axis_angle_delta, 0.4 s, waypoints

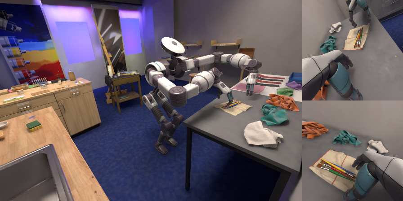R 655 96 872, -6 24 -97, 96 -26 -13, 91, tips 22 4 153, 30 116 154, 6 115 154. L 728 445 867, -9 20 -98, -39 89 22, 98, tips 22 1 154, 30 -117 155, 6 -118 154. Base. Camera 1107 -1068 1407, -72 57 -41, 65 76 -8

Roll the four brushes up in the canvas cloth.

right position: -0.6 0.0 -0.4; rotation: -0.49 -0.61 0.62 2.8; gripper: 6.1; thumb: 0.0 1.6 0.0; index: 0.0 -1.4 0.0; middle: 0.0 -1.7 0.0
left position: -0.6 -3.1 0.5; rotation: -0.33 -0.08 0.94 8.3; gripper: 6.6; thumb: 0.0 -1.6 0.0; index: 0.0 1.7 0.0; middle: 0.0 1.7 0.0
base: 0.0 0.0 0.0
